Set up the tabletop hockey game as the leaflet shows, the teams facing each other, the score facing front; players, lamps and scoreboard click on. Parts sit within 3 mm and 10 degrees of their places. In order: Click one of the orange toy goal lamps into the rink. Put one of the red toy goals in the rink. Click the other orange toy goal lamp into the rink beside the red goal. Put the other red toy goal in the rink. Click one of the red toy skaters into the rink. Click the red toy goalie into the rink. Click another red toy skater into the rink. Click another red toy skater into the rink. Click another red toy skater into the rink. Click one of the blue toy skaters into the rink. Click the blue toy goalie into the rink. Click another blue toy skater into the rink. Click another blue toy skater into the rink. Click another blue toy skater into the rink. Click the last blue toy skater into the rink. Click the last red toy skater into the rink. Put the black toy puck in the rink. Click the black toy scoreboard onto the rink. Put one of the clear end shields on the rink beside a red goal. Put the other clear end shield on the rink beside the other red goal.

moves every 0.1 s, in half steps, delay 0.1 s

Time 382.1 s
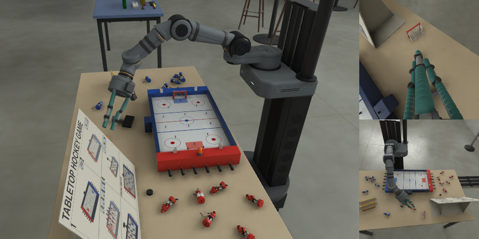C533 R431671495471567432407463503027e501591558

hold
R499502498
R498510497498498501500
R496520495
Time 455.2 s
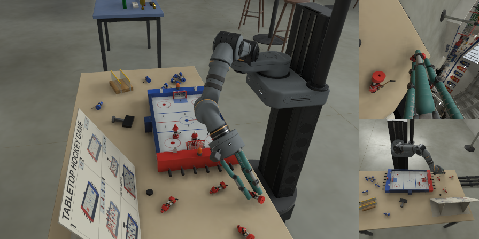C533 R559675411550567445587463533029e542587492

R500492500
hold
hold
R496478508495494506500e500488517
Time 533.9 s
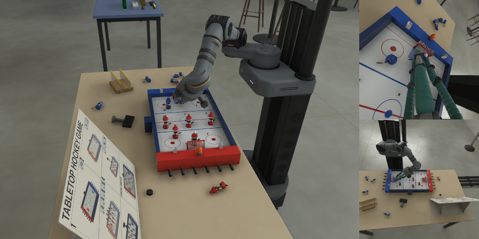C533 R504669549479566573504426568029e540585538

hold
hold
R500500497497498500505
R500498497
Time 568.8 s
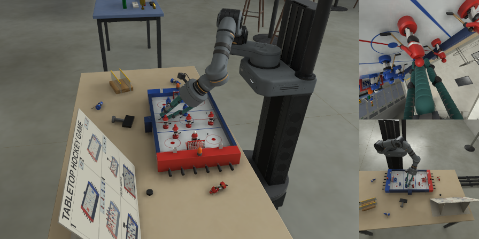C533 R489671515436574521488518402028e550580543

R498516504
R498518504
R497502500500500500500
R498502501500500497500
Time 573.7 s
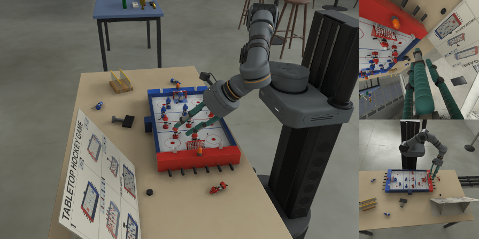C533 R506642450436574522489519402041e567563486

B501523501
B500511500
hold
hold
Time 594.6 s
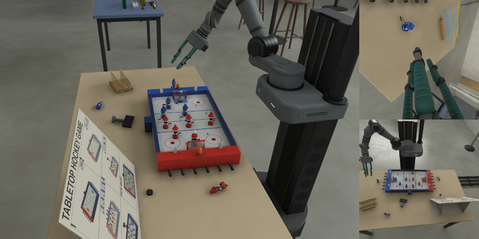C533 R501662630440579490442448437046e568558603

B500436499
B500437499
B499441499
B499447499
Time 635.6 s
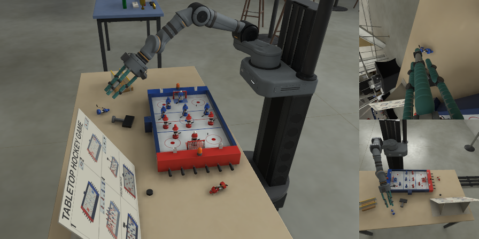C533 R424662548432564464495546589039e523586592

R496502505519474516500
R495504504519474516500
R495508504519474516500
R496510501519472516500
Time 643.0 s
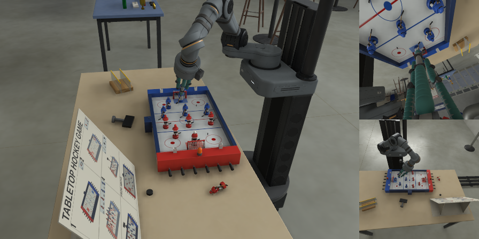C533 R507652539492584553409515462030e540567546

R557536499529488488500
R548542501526490491500
R536542501518494494500
R522538499509496496500
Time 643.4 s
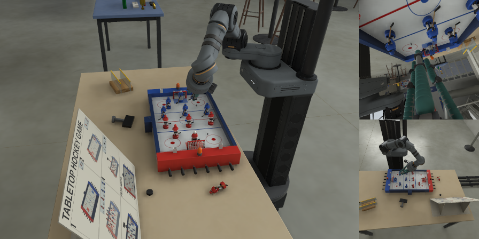C533 R520659538494571570415533460030e543575532

R512528499
R503516500
R500506500499500498500
R500502500
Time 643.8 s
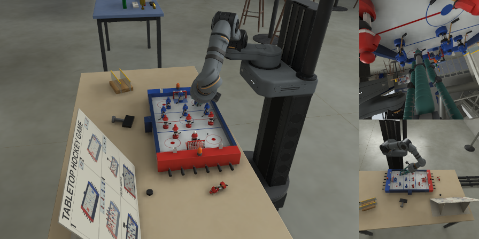C533 R523666538494568573416536460030e544579528

hold
hold
R498500501
R497504500503502500500
R497506500
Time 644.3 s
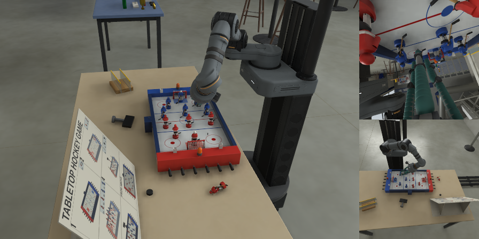C533 R523666538494568573416537459030e544579528

R499508498
R499510498500500500490
R500510500
R500510500
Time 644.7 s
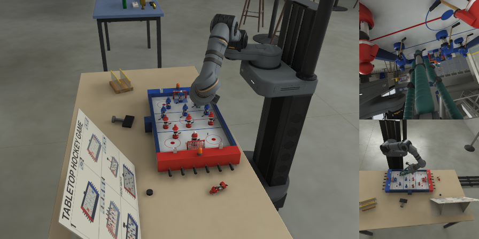C533 R522667538495567574416537461030e543581526

R500508500
R500506500
R500510500497500500500
R500510500
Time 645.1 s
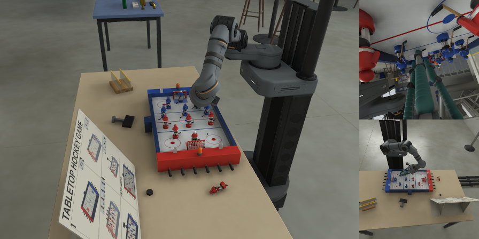C533 R522669538495567574416537461029e543583525

R500500500500500500500
R500500500499500498500
hold
hold
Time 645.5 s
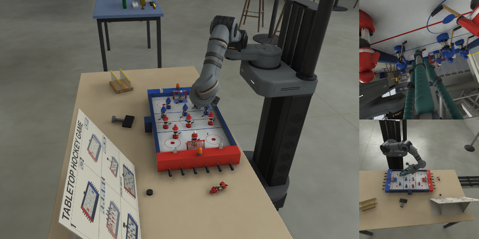C533 R522669538495567574416537461029e543582526

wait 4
R500498500
hold
hold
R500500500
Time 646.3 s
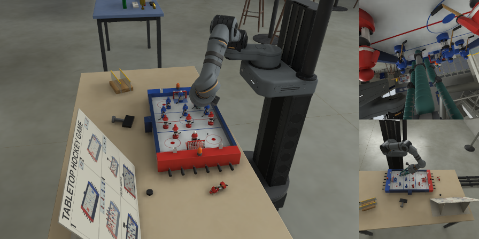C533 R522669538495567574416537461029e543582526

hold
hold
hold
R500500500500500500512
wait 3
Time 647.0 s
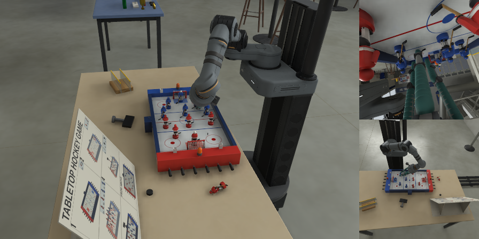C533 R522669538495567574416537461036e543582526

R501496494
R502484486
R502468479
R501454482
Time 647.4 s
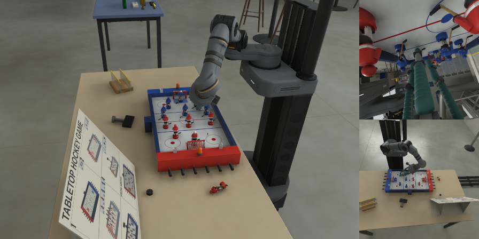C533 R522667537495567574416537461042e543581525

R500442487
R501436494
R502440499
R501454502
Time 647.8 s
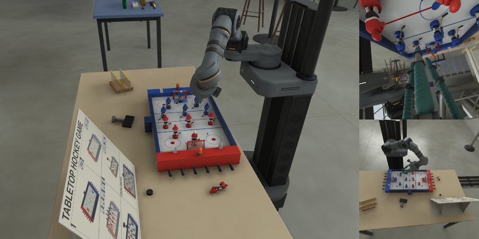C533 R522655533495568573416537461042e544574526

R501472502
R500488500
hold
hold
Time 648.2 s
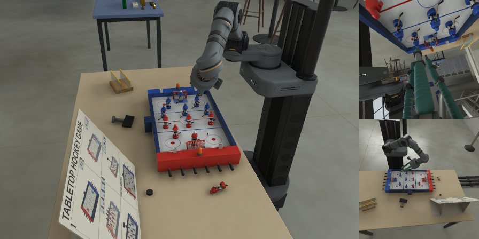C533 R523648533495568573416537461042e545570527

hold
B500503500
B500510500
B500519500
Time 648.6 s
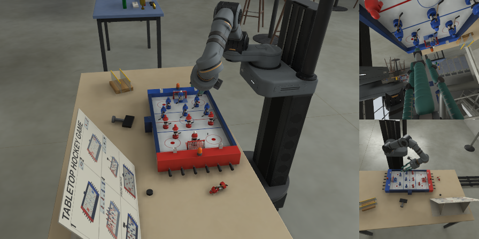C533 R523648533495567574416537461042e545570526

B500528500
B500536499
B501543499
B501549499
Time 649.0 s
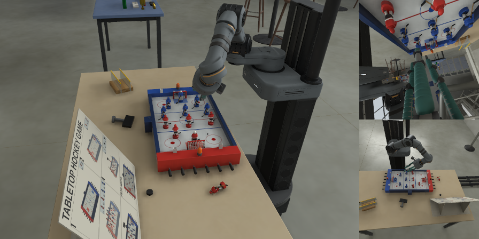C533 R525648522495567574416537461042e547570515

B500554500
B500559500
B500564499
B500567499
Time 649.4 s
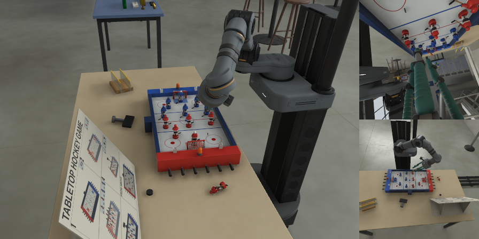C533 R529648499495567574416537461042e551570492

B500569499
B500570499
B500570499
B500568499
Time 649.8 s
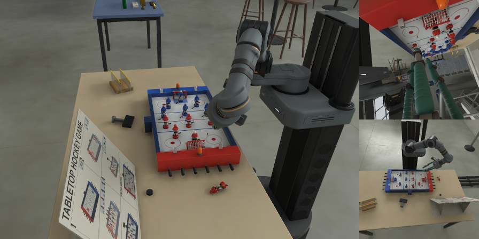C533 R534648470496567574415537461042e557570463

B500566499
B500563499
B500559499
B500554499
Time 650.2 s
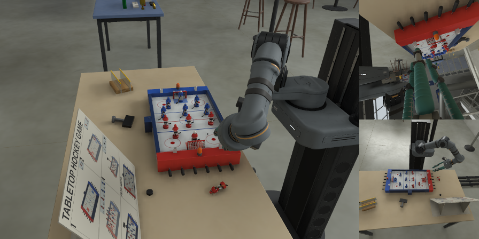C533 R539648441496567574415537462042e562570434

B500548500
B499541500
B499534500
B500526499
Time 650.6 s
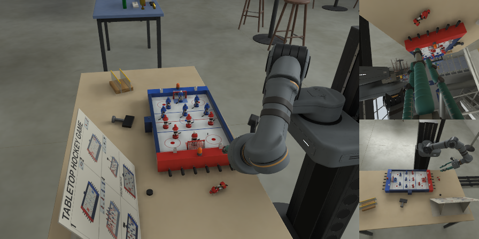C533 R543648420496567574415537462042e566570413

B500518499
B500509500
hold
hold
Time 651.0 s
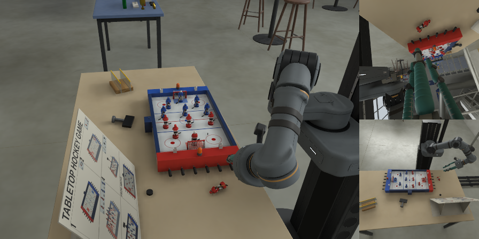C533 R545648412496567574415537462042e567570405

hold
hold
hold
R496496501502512506495
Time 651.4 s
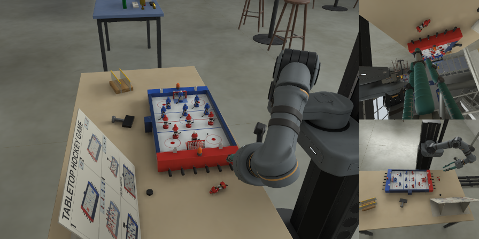C533 R545648412496567574415537462042e567570405

R490494503506524511500
R484498502507530512500
R484502502508530514500
R484504502508532514500
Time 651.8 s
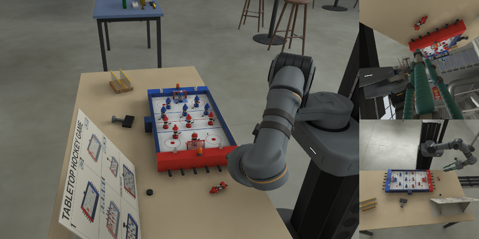C533 R543648413503565576408533476037e563572403

R484508502506532515500
R483512500506532515500
R484512502508530514500
R484512502508530514500
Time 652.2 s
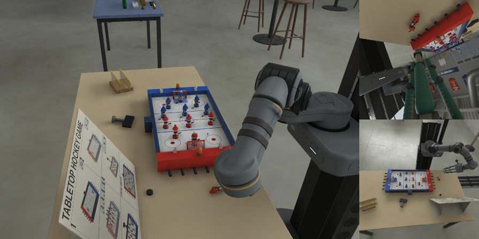C533 R539649413516561578403523501037e556578400

R486514501506532515500
R486516501506532515500
R486516501506530515500
R487516500506530515500
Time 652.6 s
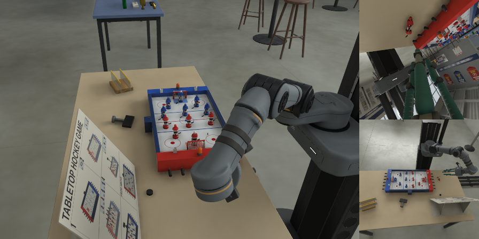C533 R536652414528559576404512526037e549584399

R486516501506532515500
R486516501508532514500
R488516501508532514500
R490518500506530515500
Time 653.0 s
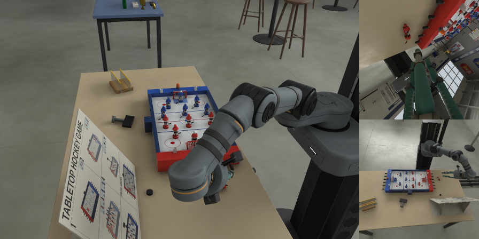C533 R533656414540558571413499549037e543591399

R488518501506530515500e480518503
R488518501506532515500
R490520497506532515500
R490520500506530515500
